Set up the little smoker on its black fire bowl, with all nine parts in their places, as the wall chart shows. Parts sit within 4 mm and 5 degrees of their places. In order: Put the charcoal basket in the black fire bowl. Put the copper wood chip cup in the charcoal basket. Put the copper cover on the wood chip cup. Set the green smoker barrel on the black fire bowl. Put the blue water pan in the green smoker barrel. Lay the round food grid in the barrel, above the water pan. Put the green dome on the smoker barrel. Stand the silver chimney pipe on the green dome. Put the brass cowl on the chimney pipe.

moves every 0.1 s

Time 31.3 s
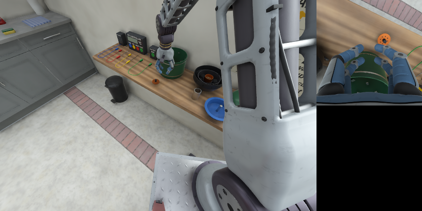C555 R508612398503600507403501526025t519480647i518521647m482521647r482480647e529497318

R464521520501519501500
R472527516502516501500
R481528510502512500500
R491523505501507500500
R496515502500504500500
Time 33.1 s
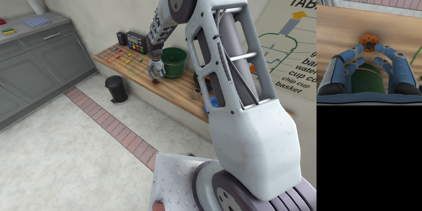C555 R497633404504600508412500548024t519480647i518520647m482520647r482480647e520514330

R499506500t500505500i500495500r500505500
Rt500505500i500495500m500495500r500505500
R500501500t500505500i500495500m500495500r500505500
Rt500505500i500495500m500495500r500505500
Rt500501500i500499500m500495500r500506500
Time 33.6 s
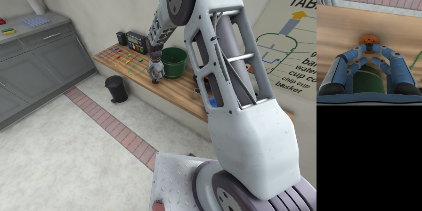C555 R497634405504600508412500548011t519487647i518514647m482513647r482487647e519515330

Rm500495500r500506500
Rm500495500r500506500
Rm500495500r500505500
Rt500504498i500495498m500497498r500503498
Rt500509496i500487495m500490495r500510494
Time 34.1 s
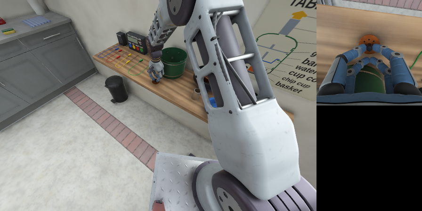C555 R497634404504600508412500548012t519487647i518515647m482507647r482494647e519515330

Rt500513494i500481491m500484491r500517490
Rt500514494i500479490m500482491r500518490
hold
R500499500i500480491
R500494500
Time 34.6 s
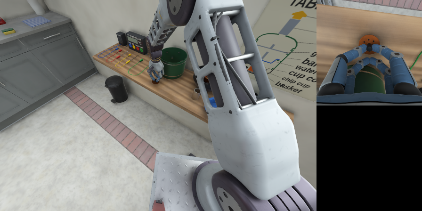C555 R497634404504600508412500548008t519489646i518513646m482506645r482495645e519515330

R501486499
R505474497
R512465494500501500500
R524461489
R534464484500502500500
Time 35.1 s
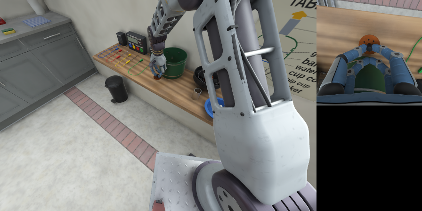C555 R502621402504600508412500548008t519489646i518513646m482506645r482495645e524505324

R543470480500502500500
R546477478500502500500
R550481480499502500500
R551483483499503500500
R553484488
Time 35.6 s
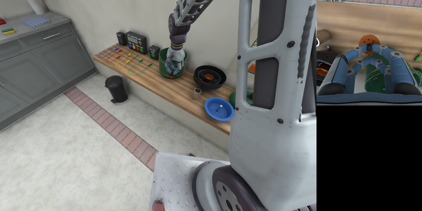C555 R526609392504600508415499552008t519489646i518513646m482506645r482495645e537491313

R554484492500502499500
R555485497500503499500
R555485500500503500500
R555487503500503500500
R555488505
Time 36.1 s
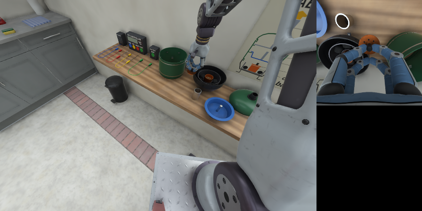C555 R555601390504600508417499556008t519489646i518513646m482506645r482495645e551486308

R556491507500502499500
R555496507
R549505506500502500500
R539514505
R525523503
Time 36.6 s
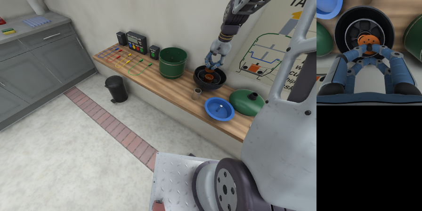C555 R580601393504600507419499558008t519489646i518513646m482506645r482495645e562490311

R512527502500501499500
R504524501
R501516500
hold
R499502500
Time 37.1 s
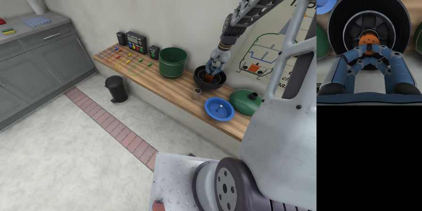C555 R584611394505600507419500559008t519489646i518513646m482506645r482495645e565494316

R499500500
hold
hold
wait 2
R500502500
R501505499
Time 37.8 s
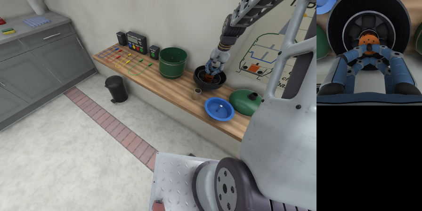C555 R584612394505600507419500559008t519489646i518513646m482506645r482495645e565494316

R501507499
R500507500
R500505500
R500503500
hold
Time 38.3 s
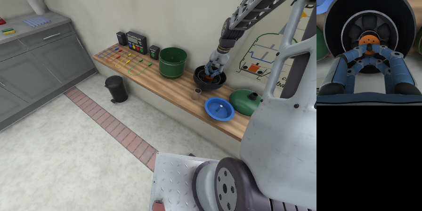C555 R584615394505600507419500559008t519489646i518513646m482506645r482495645e565495317

hold
hold
R500500500t500510496i500485494m500487494r500513494
R500501500t500504499i500495498m500495498r500505498
Rt500499500i500501500m500501500r500499500
hold
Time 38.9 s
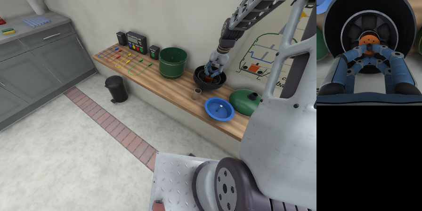C555 R584615394505600507419500559011t519487647i518515647m482507646r482494646e565495317

Rt500499500
Rt500499500i500501500m500501500r500499500
Rt500497500i500503500m500502500r500498500
Rt500493500i500507500m500509500r500491500
Rt500490500i500509500m500513501r500486501
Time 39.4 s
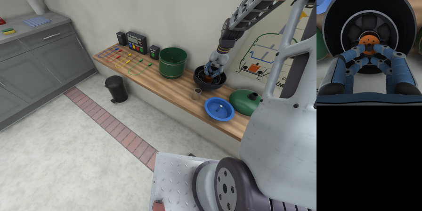C555 R584615394505600507419500559021t519482647i518519647m482512646r482489646e565495317

Rt500493500i500507500m500512501r500487501
Rt500497500i500503500
R500498500m500504500r500496500
R500493500i500499500
R499486501t500499500i500501500m500503500r500497500
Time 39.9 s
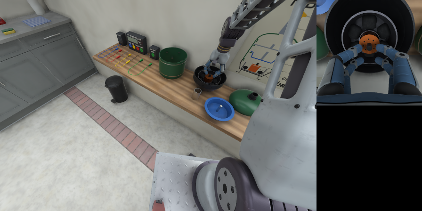C555 R584613394505600507419500559031t519477647i518523647m482523647r482478647e565495317

R497475502t500495500i500504500m500505500r500494500
R493467505t500492500i500508500m500508500r500491500
R482465512499500501500t500490500i500510500m500510500r500490500
R470471519t500489500i500511500m500512500r500489500
R460478525498500501500t500489500i500512500m500512500r500488500
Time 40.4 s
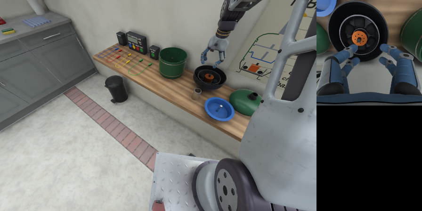C555 R575597400504600506419500559056t519464647i518535647m482535647r482465647e561491314

R455484528t500489500i500512500m500512500r500488500
R453490530498499501500t500489500i500512500m500512500r500488500
R453490530498499502500t500489500i500512500m500512500r500488500
R454491530498500502500t500489500i500512500m500512500r500488500
R453491530t500489500i500512500m500511500r500489500
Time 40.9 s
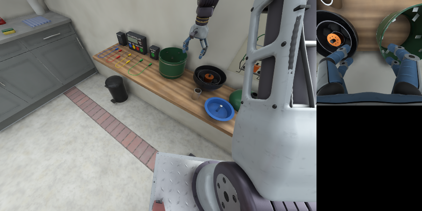C555 R550591415502600503419500559092t519446647i518553647m482554647r482446647e550499323

R453492530499500501500t500489500i500511500m500511500r500489500
R454493530499500502500t500489500i500511500m500511500r500489500
R456499528499500502500t500490499i500511499m500512499r500489499
R461507525499500501500t500489499i500511499m500511499r500489499
R471517518499500501500t500491499i500510499m500510499r500490499
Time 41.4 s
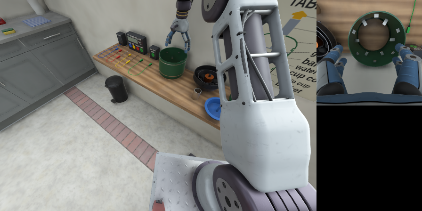C555 R528591429501600500419500559126t519428646i518571646m482571646r482429646e540515335

R482522511t500494499i500507499m500506499r500493499
R491520505
R497514502
R500506501
hold
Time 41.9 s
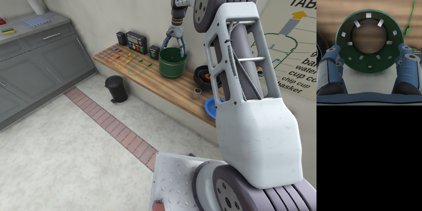C555 R524598431500600500419500559126t519424645i518576646m482576646r482424646e537522339

hold
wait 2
R501503500
R501508501
R501515502
R500519502
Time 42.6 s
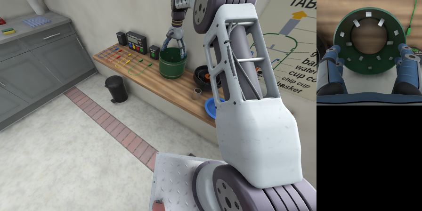C555 R525601432500600500419500559126t519424645i518576646m482576646r482424646e537523340

R500520501
R500517500
R500512500t500497498i500503498m500504498r500497498
R500508500t500493496i500507496m500507496r500493496
R500504500t500490494i500510494m500510494r500490494
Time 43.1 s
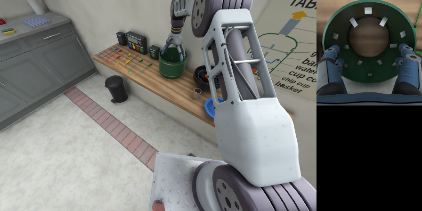C555 R525609432500600500419500559126t519421644i518579644m482579644r482422644e537526341

Rt500489493i500511492m500511492r500489492
Rt500489492i500511492m500512492r500488492
R500500500t500485489i500513491m500513491r500486490
Rt500481484i500520487m500520487r500479486
Rt500477481i500524483m500524483r500476483
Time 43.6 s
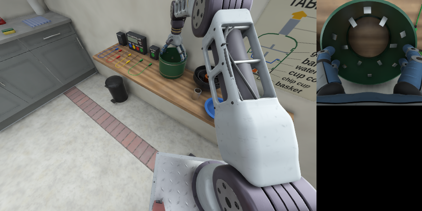C555 R525610432500600501419499559126t519415638i518584640m482584640r482414639e537526341

Rt500475479i500528480m500528480r500474480
Rt500473478i500531475m500531475r500472476
Rt500472476i500535471m500534471r500469472
Rt500470474i500538466m500538466r500467468
Rt500469472i500541460m500541460r500465464
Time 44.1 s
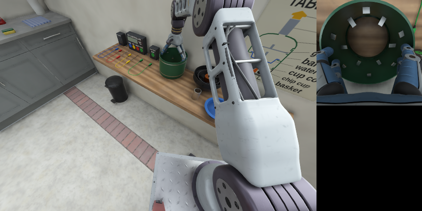C555 R525609432499600501419498559126t518413635i518582644m482582644r482414641e537525341

Rt500467470i500543455m500543455r500463461
Rt500467469i500546450m500546450r500462457
Rt500466468i500547447m500546449
Rt500465467r500461457
Rt500464466m500546449
Rt500463464
Rt500462463
Rt500462463
Rt501462463
Rm500547448
Rt501463463
Rt501463463
Rt501463463
Rt501463463m500548447
R499501500t501463463
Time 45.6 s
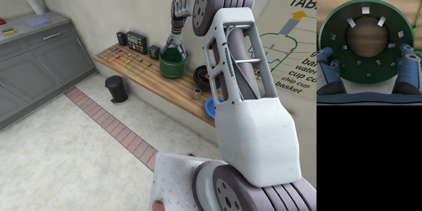C555 R525609432499600501419498559126t518412634i518581644m482581644r482412640e537525341

R499496500t501463464
R499489500i500548447
R500474499t501463463r500462458
R502460497t501463463i500548447
R506451491t501463463
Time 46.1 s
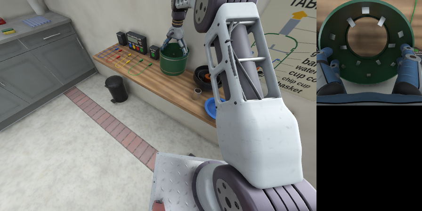C555 R525598431500600500419500559126t518412634i518581644m482581644r482412640e537522339

R510449484t501463463i500548447
R515452474t501463463
R519461466t501463463i500548447
R525471459t501463463
R529479456t501463463i500548447m500548447
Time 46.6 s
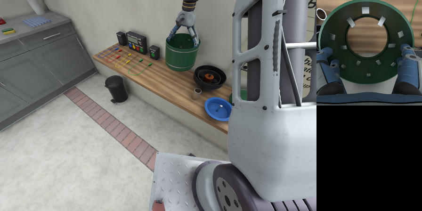C555 R535579414500600501419499559126t518412634i518581644m482581644r482412640e542501325

R534484457t501463463
R538485461t501463463i500548447
R543485467t501463463
R547485472t501463463i500548447
R551487479t501463463
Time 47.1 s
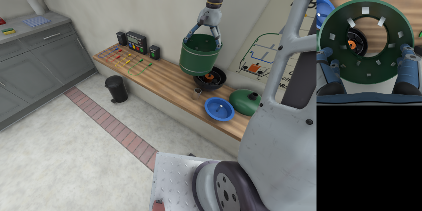C555 R557573397499600501419499559126t518412634i518581644m482581644r482412640e552486307

R553489483t501463463i500548447
R550497487t501463463m500548447
R545506489t502463464i500548447
R532516493r500463459
R519523495t502463464i500548447m500548447
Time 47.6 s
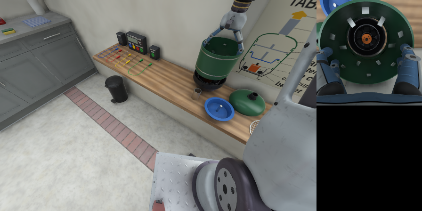C555 R579576391499600500419499559126t518412634i518581644m482581644r482412640e561484304

R508521498
R503514499t502463463i500548447m500548447
R500505500t502463463i500548447
Rt502463463i500548447m500548447
Rt502463463
Rt502463463i500548447m500548447
Rt502463463
Rt502463463i500548447m500548447
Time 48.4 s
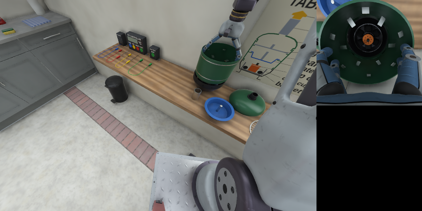C555 R580582391500600500419500559126t518412634i518581644m482581644r482412640e562485305

Rt502463463
Rt502463463i500548447
Rt502463463m500548447
Rt502463463i500548447
Rt502463463
Rt502463463i500548447m500548447
Rt502463463
Rt502463463i500548447
Rt502463463m500548447
Rt502463463i500548447
R501499500501500501500t502463463r500463460
R502501501501500502500t502463463i500548447m500548447
R502502500501500502500t502463463
R500504500t502463463i500548447
R500504500t502463463m500548447
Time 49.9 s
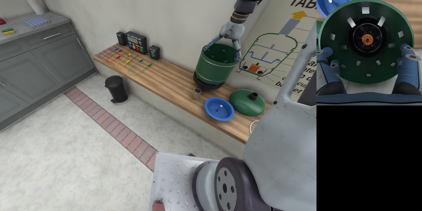C555 R580583391497600502419497559126t518412634i518581644m482581644r482412640e563486305

R500504500t502463463i500548447
R500504500t502463463m500548447
R499504500t502463463i500548447
R500504500t502463463m500548447
R500503500t502463463i500548447
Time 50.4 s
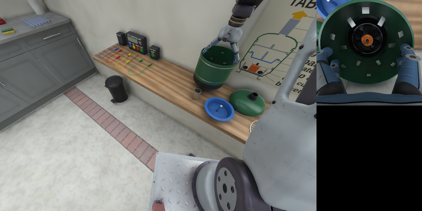C555 R580586391497600501419497559126t518412634i518581644m482581644r482412640e563486307

R500502500t502463463
R500503500t502463463i500548447
Rt502463463
R500500500t502463463i500548447
Rt502463463
Rt502463463i500548447
Rt502463463
Rt503463463i500548447
Rt503463463m500548447
Rt503463463i500548447
Rt503463463
Rt501482490i500509495m500509495r500502500
R500501500t500493499i500499501m500498501r500510505
Rt500499503i500496501m500496501r500512506
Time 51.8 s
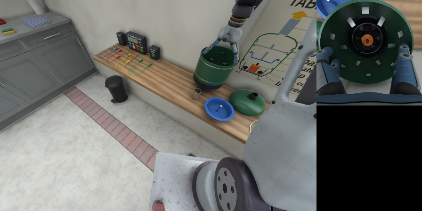C555 R580586391498600501419497559126t518410636i518578646m482578647r482416642e563486307

R500502499t500504504i500496500m500496500
Rt500509506
Rt500511507r500503501
Rt500506504
Rt500505503
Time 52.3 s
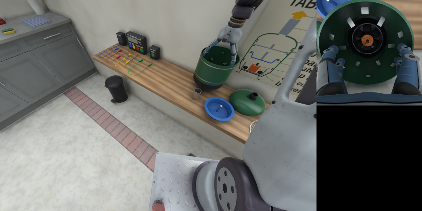C555 R580587391498600502419497559126t518421644i518575646m482575646r482425646e563486307

Ri500496501m500496501r500504501
Rt500513505i500480506m500480506r500520506
Rt500503502i500501500m500501500r500499500
R500498500
R500492500
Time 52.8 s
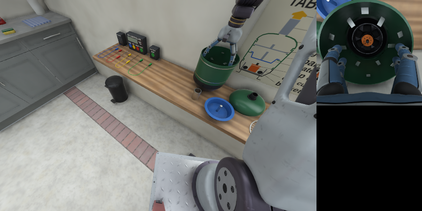C555 R580586391498600501419497559126t518426647i518572647m482572647r482428647e563486307

R500483500t500498499
R500472499
R500468493t500503500i500497500m500497500r500503500
R501473481t500507500i500493500m500493500r500507500
R502483467t500510500i500490500m500490500r500510500
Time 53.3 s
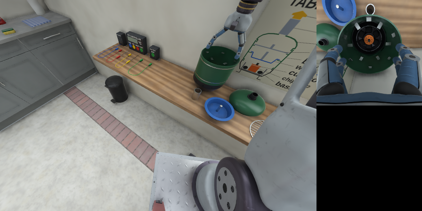C555 R581573386498600502419497559122t518431646i518569647m482569647r482431647e562482300

R503494454t500510500i500490500m500490500r500510500
R504501446499500499500t500510500i500490500m500490500r500510500
R506506444t500507500i500490500m500490500r500510500
R509508445t500506500i500489500m500489500r500511500
R514509449t500505500i500489500m500489500r500511500
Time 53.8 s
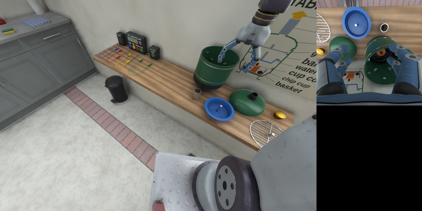C555 R584575358498600501419498558093t518444647i518553647m482553647r482447647e559472279

R515514457t500506500i500489500m500489500r500511500
R513526467499500499500t500507500i500489500m500489500r500511500
R510539476t500508500i500488500m500488500r500512500
R508550484t500509500i500488500m500488500r500512500
R505555490t500509500i500488500m500488500r500512500
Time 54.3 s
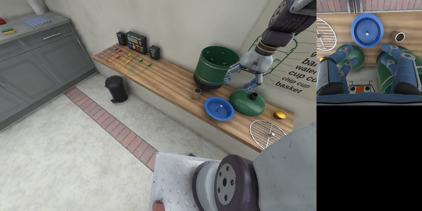C555 R590594344499600501419499558064t518456647i518536647m482536647r482464647e562471276

R503556494t500508500i500489500m500489500r500511500
R502553496499500499500t500509500i500488500m500488500r500512500
R501545497t500510500i500494500m500494500r500506500
R500535499t500511500i500494500m500494500r500506500
R500523499t500511500i500496500m500496500r500504500
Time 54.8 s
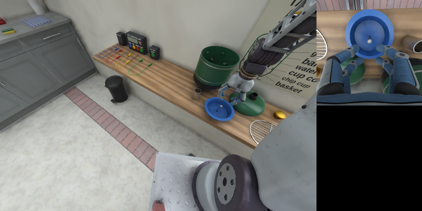C555 R590617342500600500419500558036t518471647i518523647m482523647r482477647e569478291

R500513500i500499500m500499500r500501500
R500505500t500505499i500489497m500489497r500511497
Rt500501500i500499500m500499500r500501500
Rt500503500
Rt500508498i500492497m500492497r500508497
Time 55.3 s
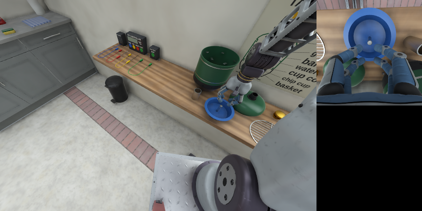C555 R591619342500600500419500558025t518479646i518519646m482519646r482481646e570480293

Rt500502500i500502500m500502500r500498500
hold
hold
hold
R499502499
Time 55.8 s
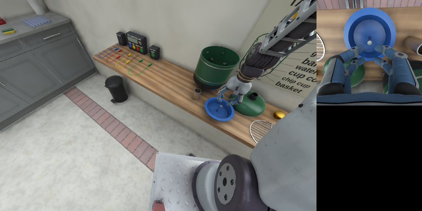C555 R591619342500600500419500558024t518480646i518520646m482520646r482480646e570480293

R498506499
R497512499
R498517499
R499518499
R500515499t500501500i500499500m500499500r500501500
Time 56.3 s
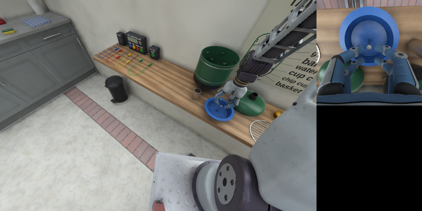C555 R590626342500600500419500558025t518480646i518520646m482520646r482480646e571482298

R500511500t500504500i500496500m500496500r500504500
R500507500
Rt500504500i500496500m500496500r500504500
Rt500504500i500496500m500496500r500504500
Rt500504500i500496500m500496500r500504500
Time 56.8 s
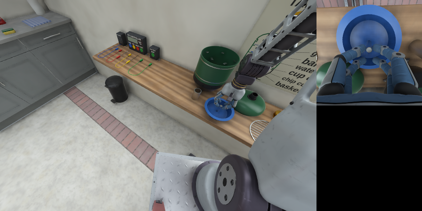C555 R590628342500600500419500558013t518486646i518515646m482515646r482485646e572484300

Rt500504500i500496500m500496500r500504500
Rt500499500i500496500m500496500r500504500
Ri500501500m500496500r500504500
Ri500501500m500496500r500504500
Rm500496500r500504500
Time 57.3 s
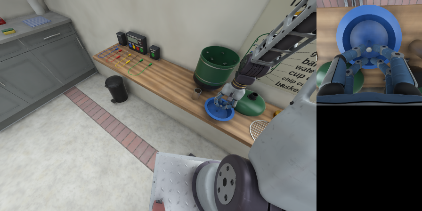C555 R590628342500600500419500558014t518485646i518515647m482510646r482490646e572484300

Rm500496500r500504500
Rm500495500r500505500
Rt500504499i500493498m500495498r500505498
Rt500512495i500482492m500484491r500516491
Rt500502500i500499500m500497500r500503500
Rt500505498i500491497m500490496r500510496
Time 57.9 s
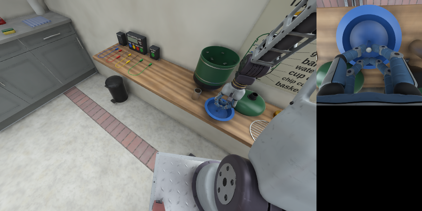C555 R590628342500600500419500558011t518487646i518513647m482506647r482494647e572484300

Rt500513494i500481491m500480489r500520489
Rt500519490i500471484m500471482r500529482
Ri500473485
Rt500519491
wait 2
R500494500
R500485499
R500471497
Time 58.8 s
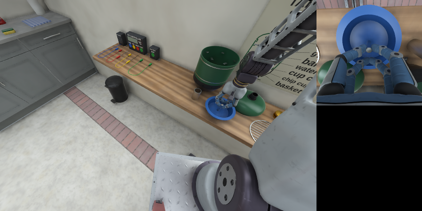C555 R590625342500600500419500558008t518488646i518512646m482505646r482495646e571483298

R501459495
R501449495
R501444495
R501441496
R501441497
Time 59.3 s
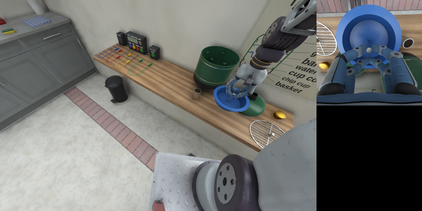C555 R590597339500600500419500558008t518488646i518512646m482505646r482495646e563472278

R501442500
R500443503
R499444509
R498448515
R498460525
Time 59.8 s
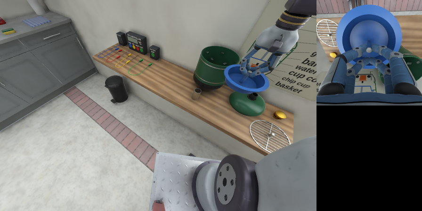C555 R590569343500600500419500559008t518488646i518512646m482505646r482495646e557469265

R497472534
R495482545
R493486552
R493489556
R493490556
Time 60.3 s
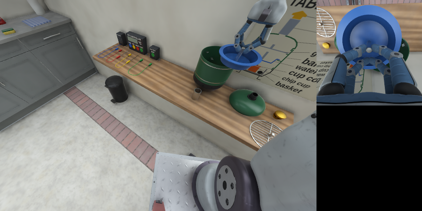C555 R587560368500600499419500559008t518488646i518512646m482505646r482495646e560473280

R493491556
R494494553
R495504546
R496516536
R497531523
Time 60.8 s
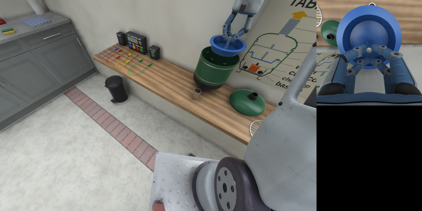C555 R584563392500600499419500559008t518488646i518512646m482505646r482495646e563483302

R499541511
R500543503
R500536500
R500525499
R500515500
